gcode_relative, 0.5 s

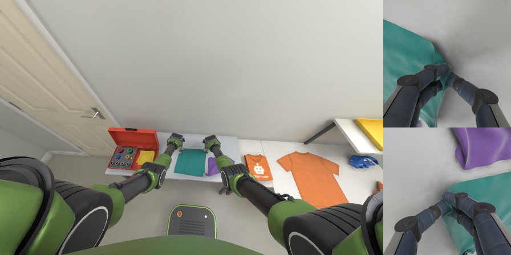R 593 -69 47, -14 13 -98, -98 12 16, 0, tips 0 -4 145, 12 3 147, -12 3 147. L 592 129 47, -14 -14 -98, 97 16 -16, 0, tips 0 4 146, 12 -6 148, -12 -3 147. Base. Camera 109 6 1036, 59 5 -81, 8 -100 0

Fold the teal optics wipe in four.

T1 G91 G1 X-3.6 Y0.8 Z4.8 A0.0 B-0.4 C0.0 S0.0
T2 G91 G1 X-2.7 Y0.7 Z4.9 A-0.5 B-0.5 C0.0 S0.2
